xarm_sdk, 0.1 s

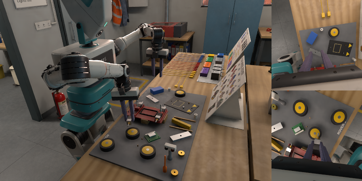R 327 -87 83, 9 0 -100, -96 -26 -8, 24. L 340 294 176, 0 0 -100, 100 0 0, 37. Base. Camera 732 -789 658, -41 79 -46, 90 43 -5
right.set_servo_cartesian([327.1, -87.0, 83.1, -175.2, -1.2, -74.9])
right.set_gripper_position(162)
left.set_servo_cartesian([339.9, 293.8, 176.4, -179.8, -0.2, 90.2])
left.set_gripper_position(248)
base.move(0.0, 0.0, 0.0)

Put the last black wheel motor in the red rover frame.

right.set_servo_cartesian([315.0, -32.8, 91.4, -173.0, -0.7, -82.4])
right.set_gripper_position(0)
left.set_servo_cartesian([339.9, 293.7, 176.4, -179.9, 0.0, 90.2])
